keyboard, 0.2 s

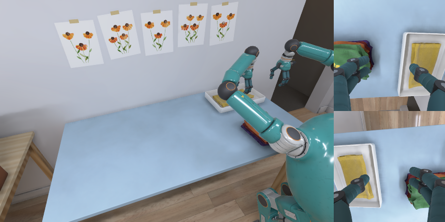R 698 591 1059, -3 100 7, 29 8 -95, 75, tips 0 -47 146, 12 45 146, -12 45 147. L 440 589 979, -2 100 7, -28 -8 96, 75, tips 0 47 145, 12 -45 147, -12 -45 146. Base. Camera 843, -4 60 80, 100 6 0

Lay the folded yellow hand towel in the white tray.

R> d15 r7 s11 z9 thumb 0 -3 0 index 0 3 0 middle 0 3 0 L> a5 r7 s17 z8 thumb 0 2 0 index 0 -3 0 middle 0 -3 0
